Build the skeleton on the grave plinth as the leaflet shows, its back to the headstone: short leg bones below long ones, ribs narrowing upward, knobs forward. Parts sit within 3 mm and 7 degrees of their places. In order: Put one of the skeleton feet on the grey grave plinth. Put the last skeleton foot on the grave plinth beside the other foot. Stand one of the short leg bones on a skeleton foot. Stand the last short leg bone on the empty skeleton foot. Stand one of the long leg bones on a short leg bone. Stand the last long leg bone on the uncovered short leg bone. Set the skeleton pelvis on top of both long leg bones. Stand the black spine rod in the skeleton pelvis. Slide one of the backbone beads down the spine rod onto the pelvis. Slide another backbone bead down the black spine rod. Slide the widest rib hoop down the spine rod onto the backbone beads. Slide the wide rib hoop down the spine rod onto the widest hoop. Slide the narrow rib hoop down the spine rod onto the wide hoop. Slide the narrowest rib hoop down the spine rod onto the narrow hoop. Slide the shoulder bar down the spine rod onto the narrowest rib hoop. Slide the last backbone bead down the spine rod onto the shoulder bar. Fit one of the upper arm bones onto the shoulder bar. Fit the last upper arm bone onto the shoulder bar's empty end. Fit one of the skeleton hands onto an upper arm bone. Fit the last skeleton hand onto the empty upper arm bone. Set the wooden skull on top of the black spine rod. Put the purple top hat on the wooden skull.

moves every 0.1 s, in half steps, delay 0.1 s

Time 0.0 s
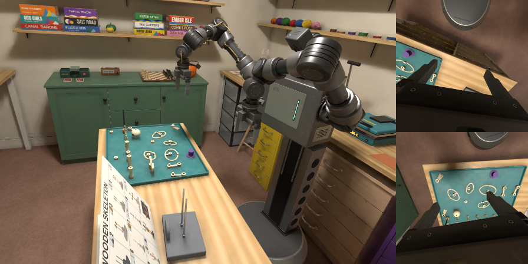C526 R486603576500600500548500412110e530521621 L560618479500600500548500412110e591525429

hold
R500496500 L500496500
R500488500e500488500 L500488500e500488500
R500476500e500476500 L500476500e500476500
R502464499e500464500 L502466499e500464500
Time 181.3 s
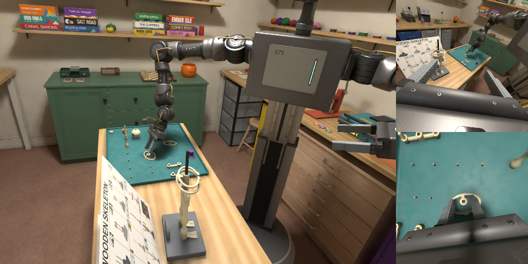C526 R447669521461588474445500584036e459550566 L594564386420528554556500583110e704540392

hold
R501518502499498498500e502518495
R502536504
R502540504
R500530500
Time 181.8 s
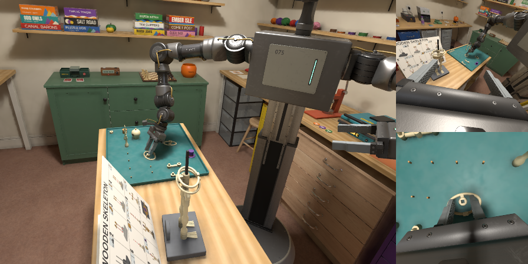C526 R447673521462589474444501583036e459553565 L594564386420527554556500583110e704539392

R500516500
hold
hold
R501498502500500500475
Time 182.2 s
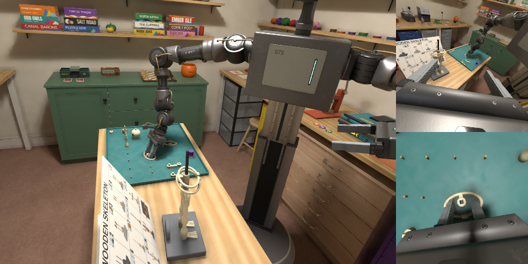C526 R447677521462589474444501583036e459556563 L594564386420528554556500583110e704540392

R500500500
hold
hold
hold
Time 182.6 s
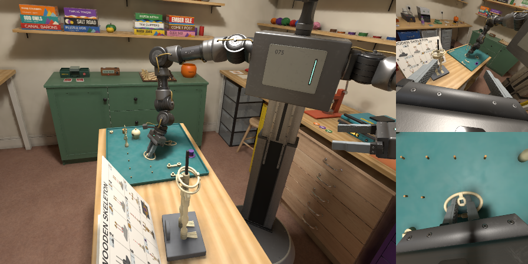C526 R448677521462589474444501583020e459556563 L594564386420528554556500583110e704539392

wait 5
R501478497
R501454488
R505446458
R511452423500502500500
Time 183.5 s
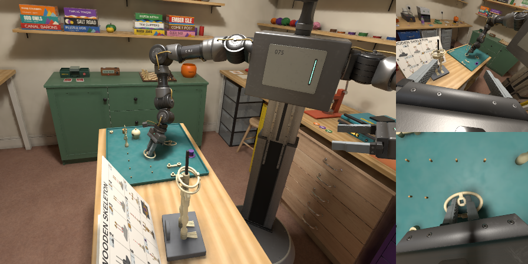C526 R448672520462588474444501583020e459553565 L594564386420528554556500583110e704540392

R514462395
R513470389500502500500
R514470386
R515462392
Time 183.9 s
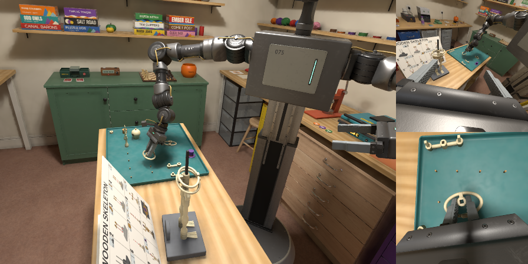C526 R450664501461588474445501584020e457552559 L594564386420528554556500583110e704540392

R518452393e487500418
R517444398
R517436402
R517432407502498499500
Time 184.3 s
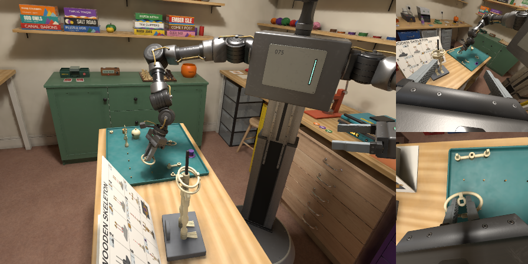C526 R453655479461588473445501584020e455553543 L594564386420528554556500583110e704539392

R516428409
R518426413503496501500
R517422416501496502500
R517420416500496500500
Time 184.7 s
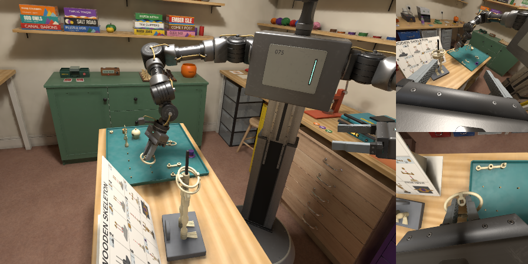C526 R457640460462588473444501583020e455549527 L594564386420528554556500583110e704539392

R518418417500496500500e513460422
R519418421e516442418
R520416418500496500500e519422417 Le500498500
R523416419e528410415
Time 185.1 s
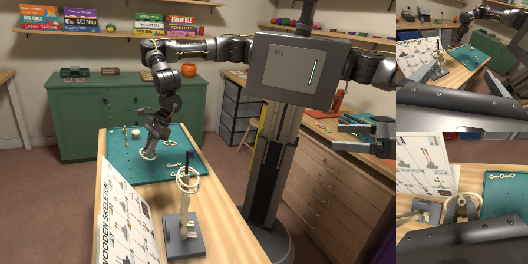C526 R461623443462588472441501581020e456541511 L594564386420528554556500583110e704540392

R526416422e536402420
R531416422e544408423
R536418424500502500500e553414423
R543420426500506500500e560422424
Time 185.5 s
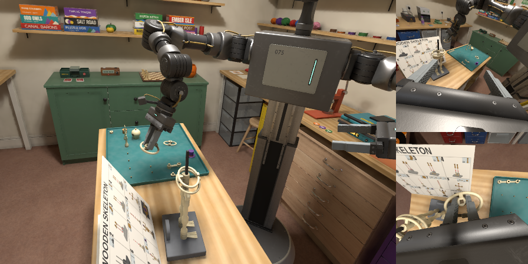C526 R466606427463588471440501580020e463522495 L594564386420528554556500583110e704539392

R553424428500510500500e574422421
R564432434500514500500e581432422
R577442443501518502500e594434422
R590452453500524500500e605442422
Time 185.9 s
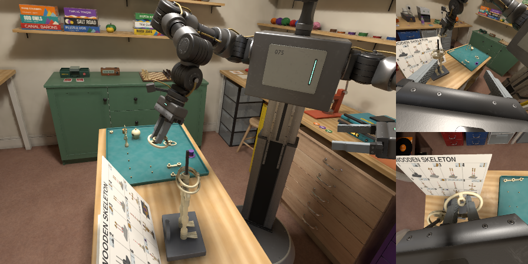C526 R476590412461588474446501584020e478506479 L594564386420528554556500583110e704539392

R602464463500530500500e620444426
R605474470500532500500e624456431
R598490478500530500500e618474440
R580502483500526500500e597492452
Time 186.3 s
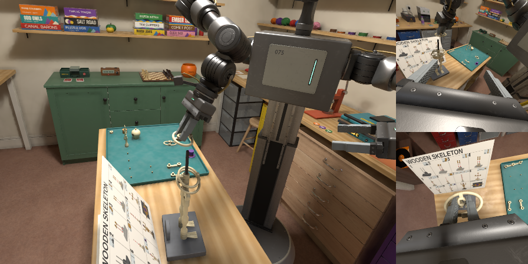C526 R496582403457588482464501593020e501495464 L594564386420528554556500583110e704539392

R548516489502518499500
R520522495
R504520498
R500512500
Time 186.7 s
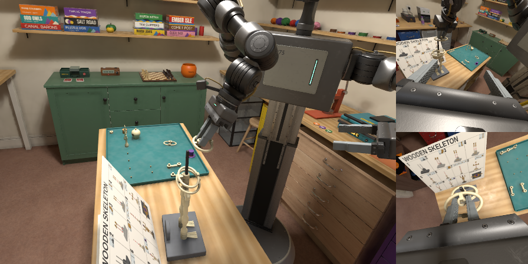C526 R508584401455588489477500597020e515495456 L594564386420527554556500583110e704539392

R501504502498500501500
hold
hold
hold
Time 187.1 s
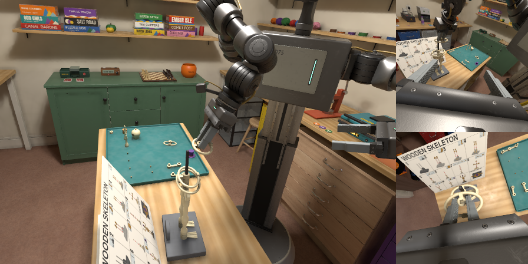C526 R508586401454588488477501597020e515496456 L594564386420528554556500583110e704539392

hold
hold
hold
R486500498
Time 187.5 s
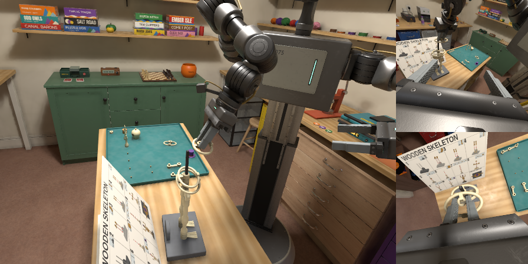C526 R508586401454588488477501597020e515496456 L594564386420528554556500583110e704539392

R468502492
R456504491502502499500
R456506491
R471510493
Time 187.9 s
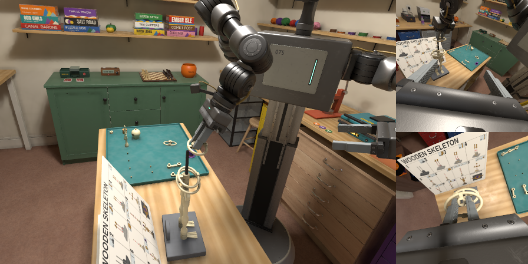C526 R503586400455588489477500597020e513497456 L594564386420527554556500583110e704539392

R488514499
R498516501
R503512501
R500508500
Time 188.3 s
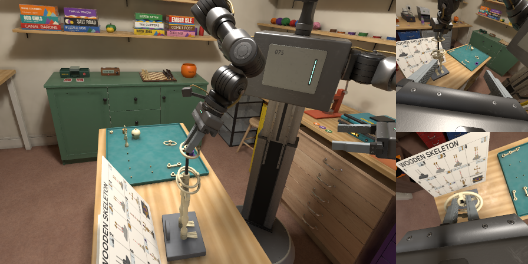C526 R499589399455589490478500597020e511500456 L594564386420528554556500583110e704539392

hold
hold
hold
hold
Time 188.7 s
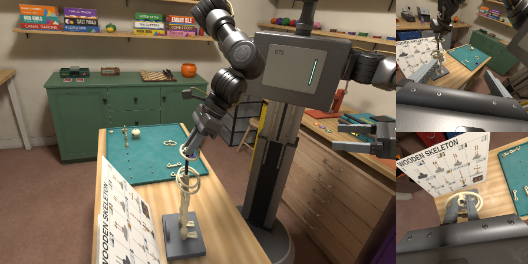C526 R499590399455589490478500597020e511500456 L594564386420528554556500583110e704539392

hold
R500518500
R500538500
R501560502
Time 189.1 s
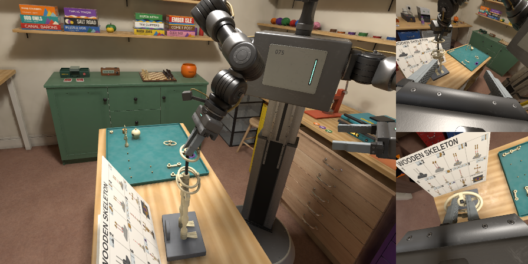C526 R499592399455588490478500597020e511501456 L594564386420527554556500583110e704539392

R503568501
R503562501
R502550499e504530489
R501534502
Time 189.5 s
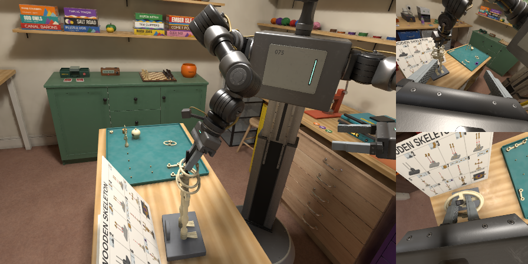C526 R500605399455588490478500597020e510510453 L594564386420528554556500583110e704539392

R499520503
R500508500
hold
R500500500500502500500
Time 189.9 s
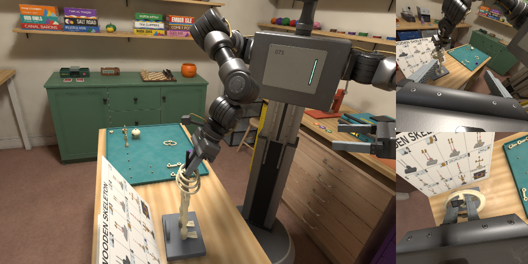C526 R500609399454588490478500597020e511513452 L594564386420528554556500583110e704539392

hold
hold
R500500500500500500510
R500500500500500500509
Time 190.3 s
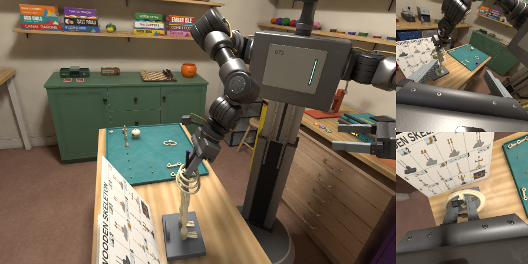C526 R500609399454588490478500598020e511513451 L594564386420528554556500583110e704539392

hold
hold
R505490502
R516470506
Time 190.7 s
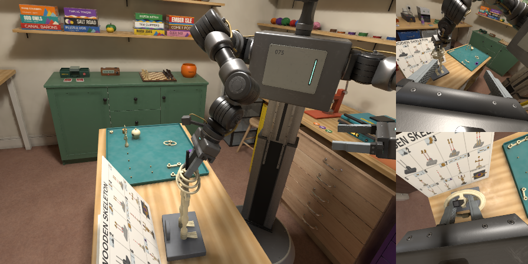C526 R500609399454588490478500598029e511513451 L594564386420528554556500583110e704539392

R529442511
R542418516
R537428538500508500500
R518466573500522500500e495452522
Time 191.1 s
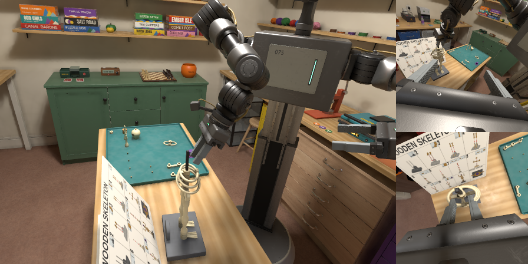C526 R506596401454588490479500598029e513505453 L594564386420527554556500583110e704539392

R492508600500532500500e481468522
R476534607502534499500e465492520
R471548610502534499507e453514517
R471552610502536499500e448526517
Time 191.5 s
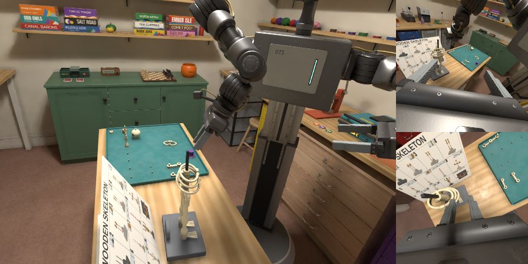C526 R505598421453588499499501600029e509498458 L594564386420527554556500583110e704539392

R473552611502536499500e446530518
R474548608502534499500e449532519
R473548606502534499500e450532520
R473548606500534500500
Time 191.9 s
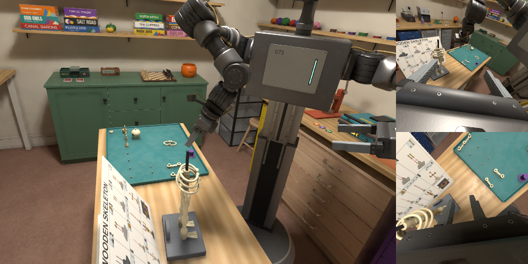C526 R500608443455588511524500597036e498504461 L594564386420527554556500583110e704539392

R474550608500534500500
R475548606502534499500
R476548607502536499500
R477548605500534500500
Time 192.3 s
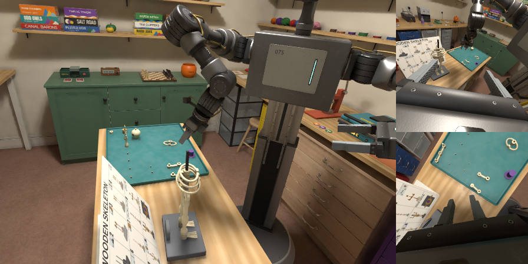C526 R494618465459589522547500588036e487512467 L594564386420528554556500583110e704539392

R476548607500534500500
R475548606500534500500e447542548
R477546605502534499500
R477546605502534499500
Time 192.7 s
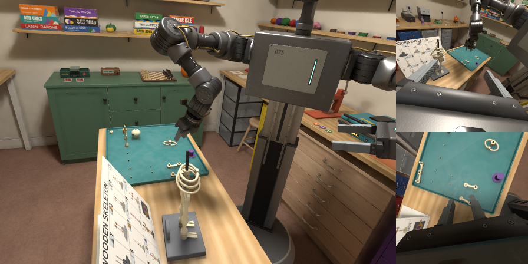C526 R489629487465589531567501574036e476522476 L594564386420528554556500583110e704539392

R476546603500534500500
R475548606500534500500e439560598
R477548605500534500500e442558610
R477548605500532500500e449556620
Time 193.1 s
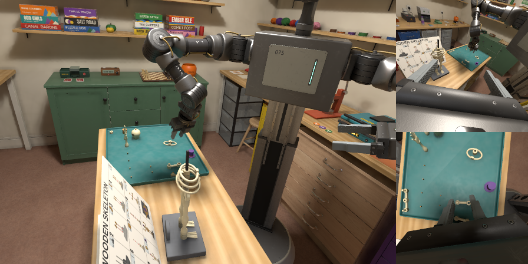C526 R484639509474588539583500555036e464532492 L594564386420527554556500583110e704539392

R476546603500532500500e460550626
R477548605500534500500e468550642
R478548602500534500500e478544646
R479546604500534500500e491542651
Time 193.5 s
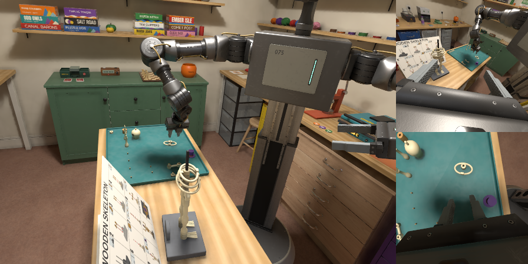C526 R480649530484588544594500534036e455543518 L594564386420528554556500583110e704539392

R478546602498534501500e503532643
R476548603498534501500e512522633
R478548593498530501500e515514607
R482550576500524500500e514514570
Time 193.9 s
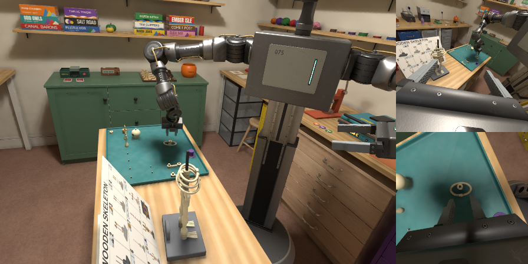C526 R475659551495588546600500510036e455550547 L594564386420528554556500583110e704539392

R488548551500516500500e510518533
R495538524500508500500
R499526507498504501500
R500514500
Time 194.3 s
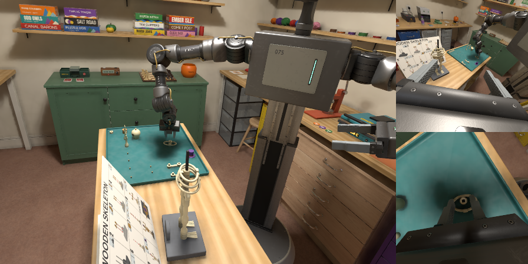C526 R473668561500588547600500500036e457554556 L594564386420528554556500583110e704539392

hold
R502502499
hold
R500500500
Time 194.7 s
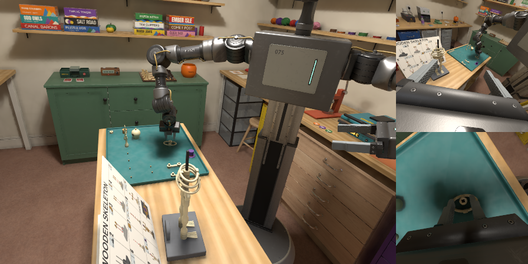C526 R473669561500589546600500499036e457555556 L594564386420528554556500583110e704539392

hold
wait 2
R500518500
R500536500502502499500
R500538500
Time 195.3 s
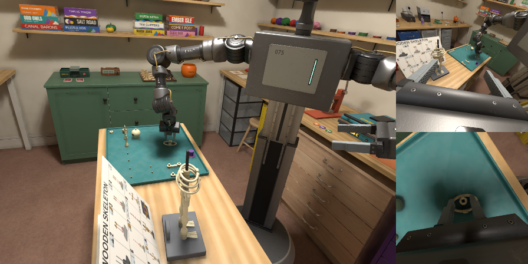C526 R473670561500589546600500499036e457555555 L594564386420528554556500583110e704539392

R500528500500500500500
R500514500
hold
hold
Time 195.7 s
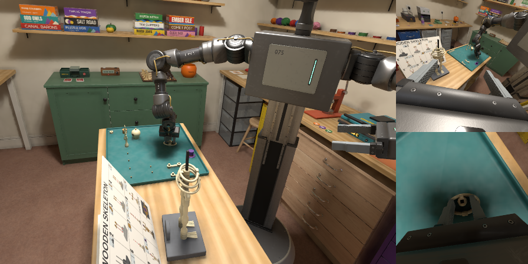C526 R473676561501588547600500499036e458560552 L594564386420528554556499583110e704539392

R500500500500500500475
hold
hold
hold
